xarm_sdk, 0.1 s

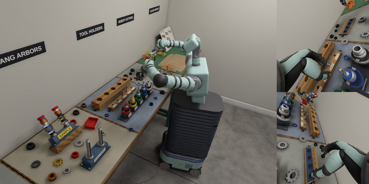R 479 -344 202, 0 0 -100, 87 49 0, 62, tips 13 2 105, 20 77 105, 6 77 105. L 506 90 204, 0 0 -100, -82 58 0, 23, tips 13 -20 105, 20 -56 106, 6 -57 106. Base. Camera 254 1501 1002, 15 -82 -55, -97 -22 6
right.set_servo_cartesian([479.4, -344.1, 201.6, 179.9, 0.1, 119.4])
right.set_gripper_position(657)
right.move_thumb(12.6, 1.8, 104.6)
right.move_index(19.7, 76.6, 105.5)
right.move_middle(5.5, 76.7, 105.2)
left.set_servo_cartesian([505.9, 89.8, 204.3, 180.0, -0.3, -125.2])
left.set_gripper_position(247)
left.move_thumb(12.8, -20.4, 104.7)
left.move_index(20.5, -56.2, 106.0)
left.move_middle(6.0, -56.6, 105.7)
base.move(0.0, 0.0, 0.0)

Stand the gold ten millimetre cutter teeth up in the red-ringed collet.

right.set_servo_cartesian([480.3, -343.7, 201.4, 179.9, 0.1, 119.4])
right.set_gripper_position(662)
right.move_thumb(12.7, 1.2, 104.6)
right.move_index(19.6, 77.2, 105.3)
right.move_middle(5.6, 76.9, 105.2)
left.set_servo_cartesian([547.5, 103.3, 181.7, 180.1, -0.2, -125.1])
left.set_gripper_position(288)
left.move_thumb(12.8, -19.2, 103.8)
left.move_index(20.1, -58.9, 105.2)
left.move_middle(6.0, -58.7, 105.7)
base.move(0.0, -0.1, 0.0)
